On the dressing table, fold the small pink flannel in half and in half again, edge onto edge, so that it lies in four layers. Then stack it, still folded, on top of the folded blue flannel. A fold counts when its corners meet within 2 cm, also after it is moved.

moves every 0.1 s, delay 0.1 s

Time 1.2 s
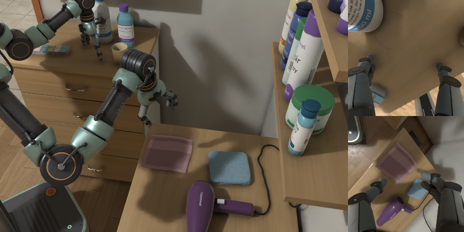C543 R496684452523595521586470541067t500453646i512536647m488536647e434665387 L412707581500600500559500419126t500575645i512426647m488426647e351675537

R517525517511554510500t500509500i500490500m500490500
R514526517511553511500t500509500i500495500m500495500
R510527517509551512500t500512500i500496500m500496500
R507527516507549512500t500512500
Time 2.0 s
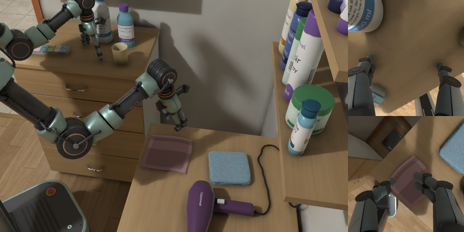C543 R504707465515598512557501418030t500474644i512521645m488521645e431673414 L412708581500600500559500419126t500575645i512426647m488426647e351675537

R496522511499538509500
R495520509498535508500
R494518507497532508500i500502500m500502500
R494515506497529507500
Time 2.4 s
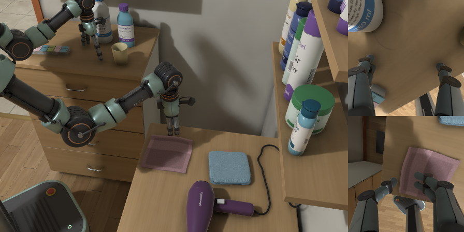C543 R502717469503600503499503400036t500473646i512526647m488526647e432672427 L412707581500600500559500419126t500575645i512426647m488426647e351675537

R495510503498519504500
R497504501499508501500
hold
hold
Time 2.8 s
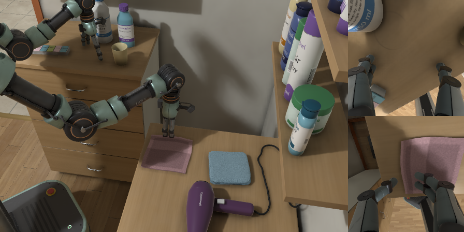C543 R501720470500600500481500402036t500473646i512526647m488526647e433671429 L412708581500600500559500419126t500575645i512426647m488426647e351675537

R499499500500500500500
hold
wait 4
R497499500
hold
